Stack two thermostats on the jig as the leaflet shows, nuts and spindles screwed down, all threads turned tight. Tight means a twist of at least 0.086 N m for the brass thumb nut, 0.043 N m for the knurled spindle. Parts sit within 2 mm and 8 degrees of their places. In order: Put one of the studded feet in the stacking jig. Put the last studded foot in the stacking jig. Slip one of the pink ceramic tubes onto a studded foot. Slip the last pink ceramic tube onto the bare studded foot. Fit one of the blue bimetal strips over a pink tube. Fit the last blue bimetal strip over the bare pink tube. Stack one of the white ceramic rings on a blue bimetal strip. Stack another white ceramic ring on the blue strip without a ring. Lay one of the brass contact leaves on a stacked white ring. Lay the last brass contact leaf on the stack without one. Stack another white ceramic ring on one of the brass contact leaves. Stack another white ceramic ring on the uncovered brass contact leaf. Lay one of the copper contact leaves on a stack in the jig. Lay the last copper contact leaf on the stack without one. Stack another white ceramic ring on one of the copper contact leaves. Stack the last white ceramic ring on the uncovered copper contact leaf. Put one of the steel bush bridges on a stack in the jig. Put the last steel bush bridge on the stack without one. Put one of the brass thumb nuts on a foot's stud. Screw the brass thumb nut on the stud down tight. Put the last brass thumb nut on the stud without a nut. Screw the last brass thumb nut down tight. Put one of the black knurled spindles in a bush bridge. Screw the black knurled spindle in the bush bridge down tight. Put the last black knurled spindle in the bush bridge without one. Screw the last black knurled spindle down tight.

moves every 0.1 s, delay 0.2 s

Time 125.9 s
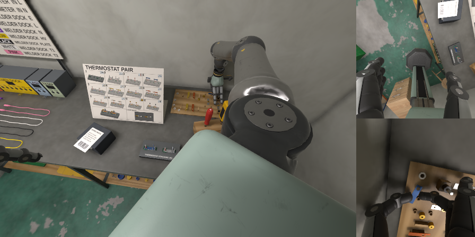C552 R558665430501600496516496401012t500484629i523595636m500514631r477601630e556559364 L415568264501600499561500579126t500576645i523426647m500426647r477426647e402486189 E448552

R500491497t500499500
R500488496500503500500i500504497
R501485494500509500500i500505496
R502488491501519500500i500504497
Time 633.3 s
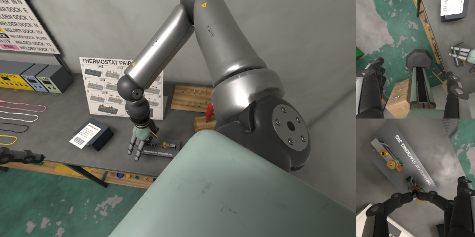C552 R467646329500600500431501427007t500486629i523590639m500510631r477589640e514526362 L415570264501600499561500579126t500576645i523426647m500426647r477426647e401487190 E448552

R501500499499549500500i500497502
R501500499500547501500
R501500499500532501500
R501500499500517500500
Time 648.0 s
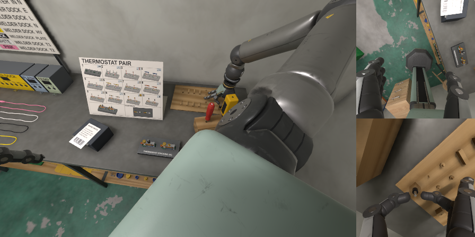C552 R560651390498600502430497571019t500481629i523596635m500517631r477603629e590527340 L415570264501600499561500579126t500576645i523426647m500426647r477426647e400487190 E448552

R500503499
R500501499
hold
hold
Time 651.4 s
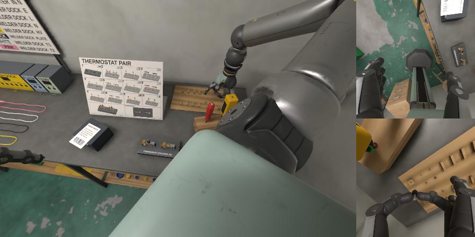C552 R553630389497600503416496554007t500486629i523579644m500510630r477579645e591518335 L414570264501600499561500579126t500576645i523426647m500426647r477426647e400487190 E448552

R452492487500452500500
R452497483500451500500
R454499479500451500500
R457499476500453500500e482509519
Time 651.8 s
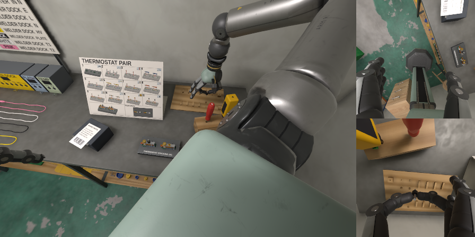C552 R532623385497600500401497485007t500486629i523578645m500510630r477578645e586516339 L415570264501600499561500579126t500576645i523426647m500426647r477426647e400487190 E448552

R458499472500453500500e481507518
R461499468500452500500e480505516
R464499466500452501500e479498513
R467498462500452501500
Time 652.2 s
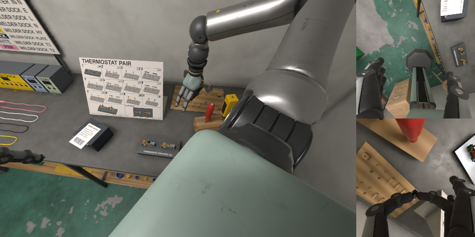C552 R514624374498600498436497423007t500486629i523578645m500510630r477578645e578520348 L415570264501600499561500579126t500576645i523426647m500426647r477426647e400487190 E448552

R470498458500452501500
R474499455500452501500
R478499454500452501500
R481499452500452500500
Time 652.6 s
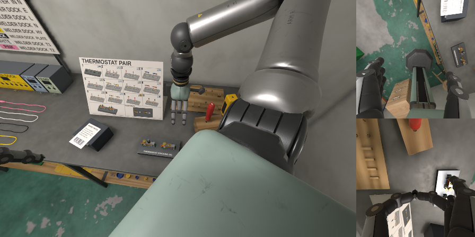C552 R500623357499600496503496400007t500486629i523578645m500510630r477578645e567516352 L415570264501600499561500579126t500576645i523426647m500426647r477426647e400487190 E448552

R487500462500462500500
R494501478499480501500
R498501490499491501500
R500501495500495501500
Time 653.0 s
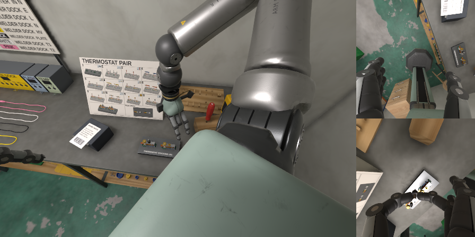C552 R494624340502600497561496421007t500486629i523578645m500510630r477578645e553508354 L415570264501600499561500579126t500576645i523426647m500426647r477426647e401487190 E448552

R500500495500496500500
R499500494500495500500
R499501493500495500500
R499501493500495500500
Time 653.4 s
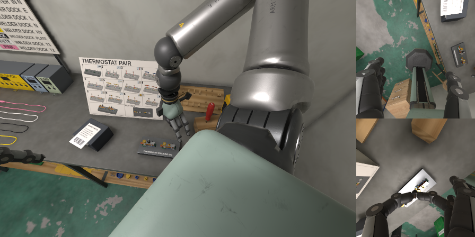C552 R493624338502600496568496427007t500486629i523578645m500510630r477578645e550508354 L415570264501600499561500579126t500576645i523426647m500426647r477426647e400487190 E448552

R499501494500495500500
R499501494500495500500
R499501493500495500500
R499501493500495500500
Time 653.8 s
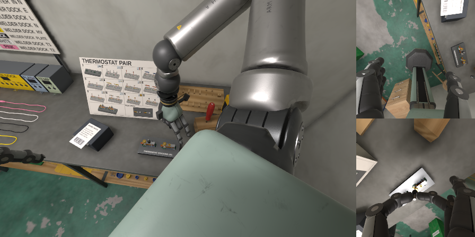C552 R492625336502600496573496432007t500486629i523578645m500510630r477578645e548507354 L415570264501600499561500579126t500576645i523426647m500426647r477426647e401487190 E448552

R499501493500494500500
R499501492500494500500e495506504
R495504486499492500500e500532517
R494504486499492500500e507558526
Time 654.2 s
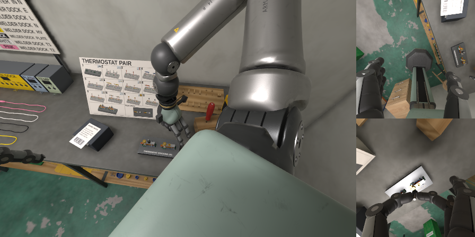C552 R492626333502600496579496439007t500486629i523578645m500510630r477578645e545507355 L415570264501600499561500579126t500576645i523426647m500426647r477426647e401487190 E448552

R501500497500496500500e518566522
R505502502501497500500e518559515
R503509498501496501500e504542508
R500514492501494500500e490520505
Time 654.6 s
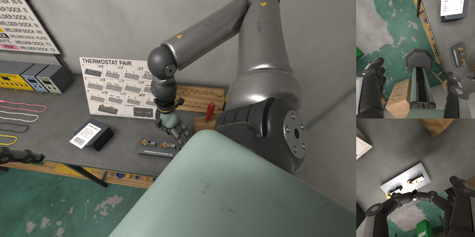C552 R491627330503600495584495446007t500486629i523578645m500510630r477578645e549527363 L415570264501600499561500579126t500576645i523426647m500426647r477426647e401487190 E448552

R498515490501492500500e484504503
R497515491501492500500e484498503
R499517494e487498502
R501518497500498500500e491498502
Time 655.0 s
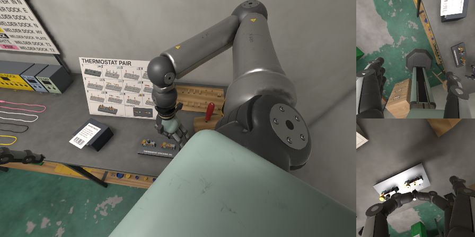C552 R491634328503600497589496455007t500486629i523578645m500510630r477578645e548538366 L415570264501600499561500579126t500576645i523426647m500426647r477426647e401487190 E448552

R501512498e493497501
R500505498e496496501
Re497497500
hold
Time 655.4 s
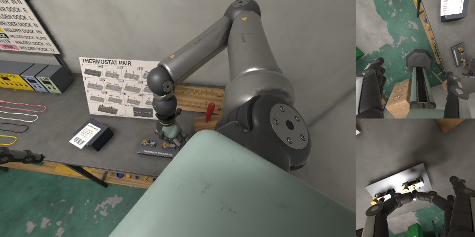C552 R491640326503600497591496458007t500486629i523578645m500510630r477578645e543537366 L415570264501600499561500579126t500576645i523426647m500426647r477426647e401487190 E448552

hold
hold
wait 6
R500500499500500501500
R500501499500500502500e501496499
